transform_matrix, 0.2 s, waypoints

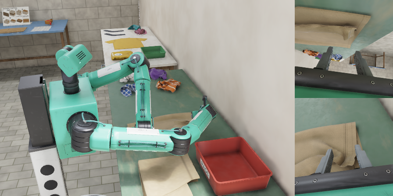R 761 64 91, 12 82 -56, 99 -14 1, 50. L 377 -9 98, 10 77 -63, -99 14 0, 50. Base. Camera 50 -1280 968, 25 86 -45, 95 -30 -3
right matrix: 0.067 0.990 0.122 0.761 0.560 -0.139 0.817 0.064 0.826 0.014 -0.564 0.091; gripper: 0.050
left matrix: -0.088 -0.991 0.104 0.377 -0.624 0.137 0.769 -0.009 -0.776 0.003 -0.630 0.098; gripper: 0.050
base: 0.000 0.000 0.000

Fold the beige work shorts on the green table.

right matrix: 0.080 0.991 0.106 0.759 0.672 -0.132 0.729 0.053 0.737 0.012 -0.676 0.114
left matrix: -0.098 -0.991 0.096 0.379 -0.707 0.137 0.694 -0.008 -0.700 0.000 -0.714 0.122
